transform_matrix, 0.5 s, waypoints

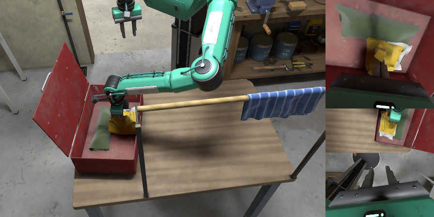R 354 -25 365, 1 -1 -100, 81 -59 1, 35. L 564 69 81, -5 -3 -100, -83 -56 6, 2. Base. Camera 1095 692 1091, -52 -38 -77, -59 81 0
right matrix: 0.587 0.810 0.006 0.354 0.810 -0.587 -0.006 -0.025 -0.001 0.008 -1.000 0.365; gripper: 0.035
left matrix: 0.557 -0.829 -0.054 0.564 -0.831 -0.556 -0.033 0.069 -0.002 0.063 -0.998 0.081; gripper: 0.002
base: 0.000 0.000 0.000

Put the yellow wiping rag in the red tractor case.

right matrix: 0.587 0.810 0.006 0.355 0.810 -0.587 -0.006 -0.025 -0.001 0.008 -1.000 0.365
left matrix: 0.557 -0.829 -0.054 0.544 -0.831 -0.556 -0.034 0.056 -0.002 0.064 -0.998 0.066; gripper: 0.003
